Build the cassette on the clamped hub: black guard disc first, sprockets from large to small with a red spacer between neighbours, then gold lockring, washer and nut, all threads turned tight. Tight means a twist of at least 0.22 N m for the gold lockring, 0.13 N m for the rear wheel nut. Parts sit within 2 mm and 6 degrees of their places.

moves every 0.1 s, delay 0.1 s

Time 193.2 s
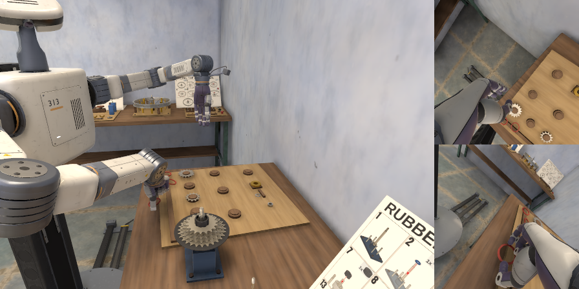C522 R447624430501600502484498599023t516521607i516573608m506544567r490542559l478540553e422554334 L487573512497574432497432426031t524443617i521397625m504397625r488396622l472398603e423539574

R525469472502515504500
R527467469502515505500
R528465468502515505500
R527466468501515505500
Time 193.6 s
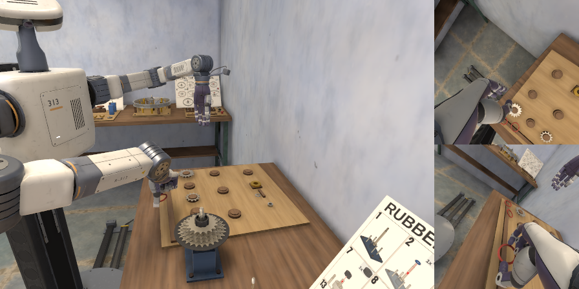C522 R456612419496600505505495600023t516521607i516573608m506544567r490542559l478540553e415549326 L487573512497574432497432426031t524443617i521397625m504397625r488396622l472398603e423539574

R528465468501515504500e487483488
R528465468501515504500e489483490
R529465467502515504500e488484491
R528468466502514505500
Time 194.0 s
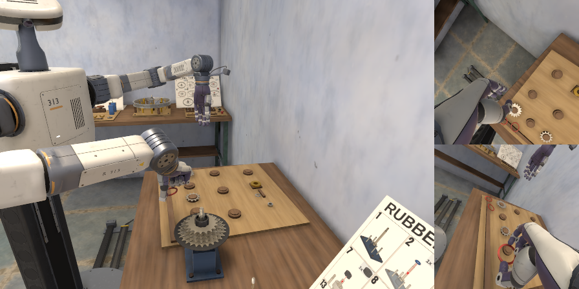C522 R467598406492599509526494596023t516521607i516573608m506544567r490542559l478540553e410543321 L487573512497574432497432426031t524443617i521397625m504397625r488396622l472398603e423539574

R530472465502514504500
R532477463502515504500
R534486461501515504500
R533496461501515505500e501498501
